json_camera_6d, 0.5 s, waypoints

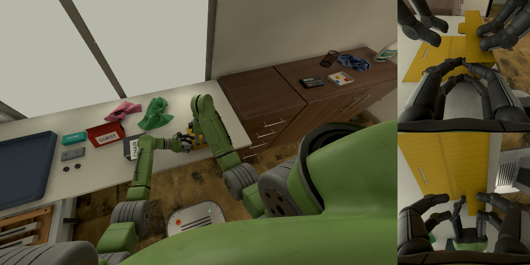R -4 25 779, -7 52 85, 21 84 -50, 44, tips 18 -31 130, 18 28 133, -18 31 131, -18 -32 130. L -27 60 815, 83 4 55, 30 81 -50, 0, tips 18 2 145, 18 -7 146, -18 -4 145, -18 5 146. Base. Head -18 58. Camera 754, 0 -53 -85
{"right": {"position": [-0.004, 0.025, 0.779], "rotation": [0.975, -0.144, 0.171, 0.212, 0.839, -0.501], "gripper": 0.044, "thumb": [0.018, -0.031, 0.130], "index": [0.018, 0.028, 0.133], "middle": [-0.018, 0.031, 0.131], "ring": [-0.018, -0.032, 0.130]}, "left": {"position": [-0.027, 0.060, 0.815], "rotation": [0.469, -0.581, -0.665, 0.298, 0.813, -0.500], "gripper": 0.000, "thumb": [0.018, 0.002, 0.145], "index": [0.018, -0.007, 0.146], "middle": [-0.018, -0.004, 0.145], "ring": [-0.018, 0.005, 0.146]}, "base": [0.000, 0.000, 0.000], "head": [-0.308, 1.018]}

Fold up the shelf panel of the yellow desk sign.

{"right": {"position": [-0.017, -0.010, 0.771], "rotation": [0.955, -0.252, 0.153, 0.295, 0.789, -0.539], "gripper": 0.039, "thumb": [0.018, -0.023, 0.130], "index": [0.018, 0.033, 0.134], "middle": [-0.018, 0.022, 0.130], "ring": [-0.018, -0.023, 0.130]}, "left": {"position": [-0.025, 0.068, 0.821], "rotation": [0.478, -0.585, -0.655, 0.300, 0.810, -0.504], "gripper": 0.000, "thumb": [0.019, -0.022, 0.129], "index": [0.018, 0.033, 0.117], "middle": [-0.018, 0.033, 0.118], "ring": [-0.018, -0.033, 0.118]}, "base": [0.000, 0.000, 0.000], "head": [-0.308, 1.018]}
